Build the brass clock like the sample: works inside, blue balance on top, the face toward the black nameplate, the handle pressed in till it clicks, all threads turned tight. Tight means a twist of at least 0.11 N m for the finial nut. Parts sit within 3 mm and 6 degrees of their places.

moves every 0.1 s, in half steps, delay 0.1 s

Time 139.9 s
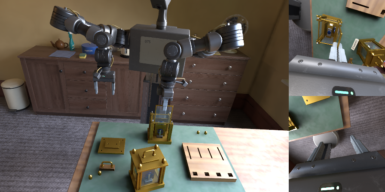C530 R454636483500600500400500500081e401545503 L533635450500600500501500400003e591543452

hold
hold
L501518502
L501538502
L500554500
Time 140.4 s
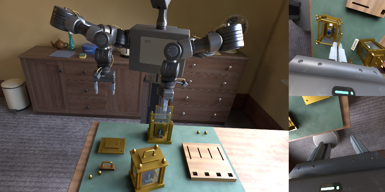C530 R454636483500600500400500500081e401545503 L534637450500600499501499400003e591544452

L500564500
L500570500e488548485
L500568500e487546488
L501558502e492538490
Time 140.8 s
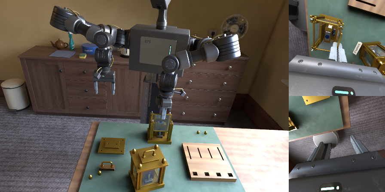C530 R454636483500600500400500500081e401545503 L533650449500600500501500400003e589554448

L501548502
L500534500
L500520500
hold
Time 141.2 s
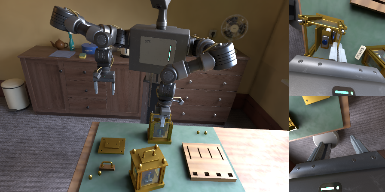C530 R454636483500600500400500500081e401545503 L533662449500600500501500400003e587562447

L501500502
hold
hold
L502502499500498500511
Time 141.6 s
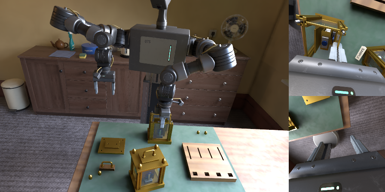C530 R454636483500600500400500499081e401545503 L534662450500600499501499400003e587562447

hold
L500502500500500500500
hold
hold
hold
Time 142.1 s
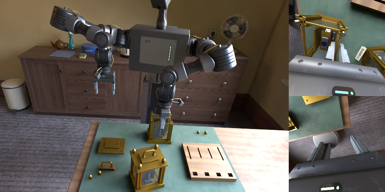C530 R454636483500600500400500500081e401545503 L534663450500600499502499400014e587563447

L500474500
L504446500
L525426504
L548418510e558436517
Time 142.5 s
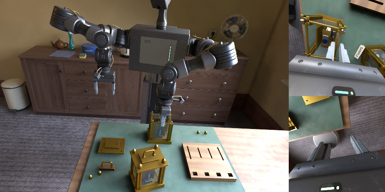C530 R453636483500600500400500499081e401545503 L534655450500600499501499400014e590556448

L580430515500502500500e585442522
L605450518e610458525
L618468520502502499500e620474530
L621480521502502499500e620488536
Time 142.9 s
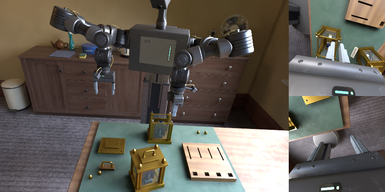C530 R453636483500600500400500500081e401545503 L550642452499600499501499400014e606547452

L621486521502502499500e621496544
L621488521e622502553
L618488520501502497500e616506559
L610490519e604510561
